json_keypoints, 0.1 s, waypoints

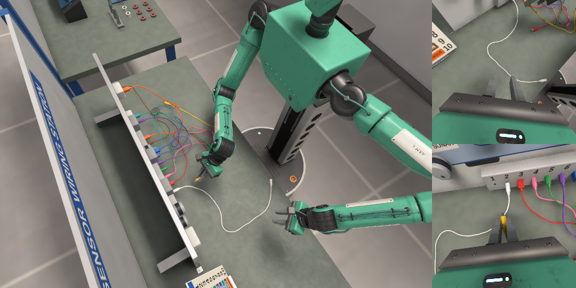R 568 101 101, 57 3 -82, 6 -100 0, 12. L 396 418 183, 36 -45 -81, -78 -63 0, 27. Base. Camera 754 497 1216, -26 -40 -88, -87 49 3
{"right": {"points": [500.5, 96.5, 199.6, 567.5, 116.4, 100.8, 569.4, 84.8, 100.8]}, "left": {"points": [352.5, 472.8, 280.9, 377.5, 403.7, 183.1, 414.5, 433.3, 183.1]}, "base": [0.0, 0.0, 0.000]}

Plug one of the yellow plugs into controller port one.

{"right": {"points": [550.1, 118.9, 167.1, 617.4, 135.2, 68.6, 619.0, 115.2, 68.4]}, "left": {"points": [352.4, 472.4, 280.8, 377.4, 403.3, 183.0, 414.4, 432.9, 183.0]}, "base": [0.0, 0.2, 0.000]}
